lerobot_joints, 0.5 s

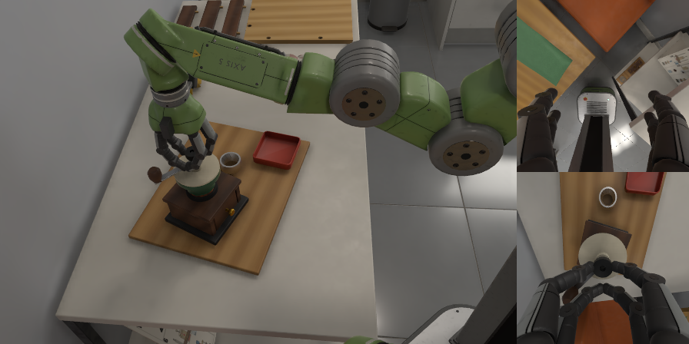R joints 47 22 83 1 129 136 -48, 436 -581 204, 0 0 -100, -65 76 0, 20, tips 19 -18 146, 18 18 146, -18 5 145, -18 -4 145. L joints -30 9 75 24 126 140 -113, 512 -57 146, 0 0 -100, 0 -100 0, 126, tips 18 74 147, 18 -74 147, -18 -74 147, -18 74 147. Torso joints 753. Base. Camera 644 -6 832, -35 -56 -76, -80 59 -7
{"right_j1.pos": 47.1, "right_j2.pos": 22.4, "right_j3.pos": 83.2, "right_j4.pos": 1.3, "right_j5.pos": 129.2, "right_j6.pos": 135.7, "right_j7.pos": -48.4, "right_grip.pos": 16, "right_thumb_x.pos": 18.9, "right_thumb_y.pos": -17.9, "right_thumb_z.pos": 145.8, "right_index_x.pos": 18.4, "right_index_y.pos": 18.5, "right_index_z.pos": 145.9, "right_middle_x.pos": -18.4, "right_middle_y.pos": 4.5, "right_middle_z.pos": 145.1, "right_ring_x.pos": -18.4, "right_ring_y.pos": -4.5, "right_ring_z.pos": 145.2, "left_j1.pos": -30.4, "left_j2.pos": 9.4, "left_j3.pos": 75.2, "left_j4.pos": 24.5, "left_j5.pos": 126.1, "left_j6.pos": 140.0, "left_j7.pos": -113.4, "left_grip.pos": 100, "left_thumb_x.pos": 18.4, "left_thumb_y.pos": 74.0, "left_thumb_z.pos": 146.6, "left_index_x.pos": 18.4, "left_index_y.pos": -74.1, "left_index_z.pos": 146.5, "left_middle_x.pos": -18.4, "left_middle_y.pos": -74.1, "left_middle_z.pos": 146.5, "left_ring_x.pos": -18.4, "left_ring_y.pos": 74.1, "left_ring_z.pos": 146.5, "t1.pos": 753.4, "forward.pos": 0.0, "left.pos": 0.0, "turn_left.pos": 0.0}

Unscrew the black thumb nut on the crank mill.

{"right_j1.pos": 47.9, "right_j2.pos": 17.8, "right_j3.pos": 89.2, "right_j4.pos": 0.5, "right_j5.pos": 127.8, "right_j6.pos": 137.1, "right_j7.pos": -113.9, "right_grip.pos": 4, "right_thumb_x.pos": 18.4, "right_thumb_y.pos": 13.7, "right_thumb_z.pos": 128.1, "right_index_x.pos": 19.4, "right_index_y.pos": -25.6, "right_index_z.pos": 117.8, "right_middle_x.pos": -18.4, "right_middle_y.pos": -34.5, "right_middle_z.pos": 114.1, "right_ring_x.pos": -18.4, "right_ring_y.pos": 34.5, "right_ring_z.pos": 114.1, "left_j1.pos": -30.3, "left_j2.pos": 9.3, "left_j3.pos": 75.3, "left_j4.pos": 24.5, "left_j5.pos": 126.2, "left_j6.pos": 140.0, "left_j7.pos": -113.5, "left_grip.pos": 100, "left_thumb_x.pos": 18.4, "left_thumb_y.pos": 74.0, "left_thumb_z.pos": 146.6, "left_index_x.pos": 18.4, "left_index_y.pos": -74.1, "left_index_z.pos": 146.5, "left_middle_x.pos": -18.4, "left_middle_y.pos": -74.1, "left_middle_z.pos": 146.5, "left_ring_x.pos": -18.4, "left_ring_y.pos": 74.1, "left_ring_z.pos": 146.5, "t1.pos": 753.6, "forward.pos": 0.0, "left.pos": 0.0, "turn_left.pos": 0.0}
